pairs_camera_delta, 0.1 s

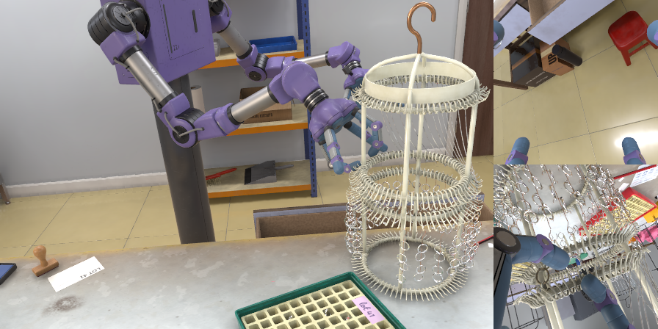R 289 -7 1060, 59 78 -22, 57 -60 -56, 26, tips 0 -23 163, 141 0 162, 0 22 163, -146 0 158. L 472 -203 1648, 29 86 -41, -95 22 -20, 195, tips 0 110 179, 110 0 179, 0 -110 179, -110 0 179. Camera 1458, -11 -90 -42

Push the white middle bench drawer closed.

R: position x=-7 y=-4 z=+5 thumb thumb_x=+0 thumb_y=+0 thumb_z=+0 index index_x=+3 index_y=+0 index_z=-3 middle middle_x=+0 middle_y=+0 middle_z=+0 ring ring_x=+0 ring_y=+0 ring_z=+0
